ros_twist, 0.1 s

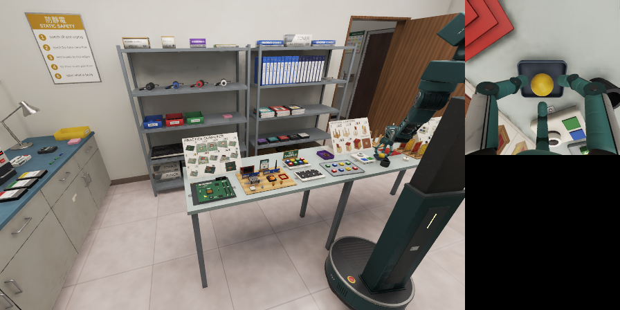R 518 -317 49, 0 0 -100, -66 75 0, 58, tips 0 -37 152, 32 18 153, -32 19 152. Base. Camera -782 1083 810, 88 -9 -46, -11 -99 -2

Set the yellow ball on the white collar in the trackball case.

twist: {linear: {x: 0.000, y: 0.004, z: -0.047}, angular: {x: 0.00, y: 0.00, z: 0.00}}
gripper: {position: 0.051}
thumb: {thumb_x: 0.000, thumb_y: 0.000, thumb_z: 0.000}
index: {index_x: -0.020, index_y: -0.010, index_z: -0.010}
middle: {middle_x: 0.020, middle_y: -0.010, middle_z: -0.010}
cmd_vel: {linear: {x: 0.000, y: 0.000}, angular: {z: 0.00}}
